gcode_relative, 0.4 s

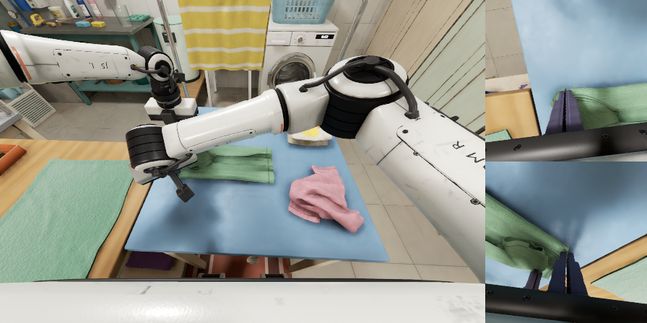R 427 209 820, 44 26 -86, -52 86 0, 4. L 542 198 816, 0 0 -100, -3 -100 0, 2. Base. Head 0 52. Camera 144 0 1228, 62 0 -79, 0 -100 0

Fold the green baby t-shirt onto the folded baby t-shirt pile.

T1 G91 G1 X-0.8 Y-4.1 Z9.0 A0.8 B0.6 C-1.8 S5.6
T2 G91 G1 X-0.9 Y-3.3 Z8.0 A0.0 B-0.2 C0.0 S0.0
